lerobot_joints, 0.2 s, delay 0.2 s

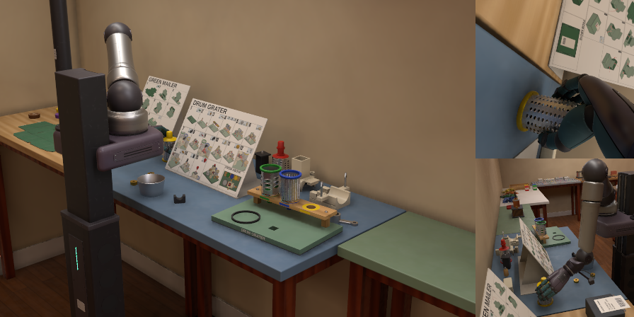R joints -58 64 -5 105 50 -48 -69, 476 312 929, 62 -44 -65, 58 82 0, 56, tips 16 9 125, 20 80 125, 4 80 125, -13 77 121, -27 84 109. Torso joints 850. Base. Camera -1103 -1706 1759, 66 68 -32, 72 -70 0
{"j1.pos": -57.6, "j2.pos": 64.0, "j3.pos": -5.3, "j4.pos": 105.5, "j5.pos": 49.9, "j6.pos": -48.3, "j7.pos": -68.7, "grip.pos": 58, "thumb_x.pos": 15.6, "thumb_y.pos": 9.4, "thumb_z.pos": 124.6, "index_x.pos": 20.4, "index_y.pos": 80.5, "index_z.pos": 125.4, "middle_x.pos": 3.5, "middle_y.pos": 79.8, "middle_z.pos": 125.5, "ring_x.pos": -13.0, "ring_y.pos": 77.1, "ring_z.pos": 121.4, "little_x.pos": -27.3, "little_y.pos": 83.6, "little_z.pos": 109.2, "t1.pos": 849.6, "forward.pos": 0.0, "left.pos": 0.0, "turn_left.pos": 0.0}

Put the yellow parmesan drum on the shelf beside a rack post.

{"j1.pos": -57.5, "j2.pos": 52.6, "j3.pos": -7.5, "j4.pos": 110.6, "j5.pos": 49.6, "j6.pos": -38.8, "j7.pos": -71.6, "grip.pos": 42, "thumb_x.pos": 15.3, "thumb_y.pos": 39.4, "thumb_z.pos": 119.6, "index_x.pos": 20.1, "index_y.pos": 62.9, "index_z.pos": 122.6, "middle_x.pos": 4.0, "middle_y.pos": 69.5, "middle_z.pos": 123.5, "ring_x.pos": -12.5, "ring_y.pos": 73.9, "ring_z.pos": 120.8, "little_x.pos": -27.3, "little_y.pos": 82.6, "little_z.pos": 109.2, "t1.pos": 849.3, "forward.pos": 0.0, "left.pos": 0.0, "turn_left.pos": 0.0}
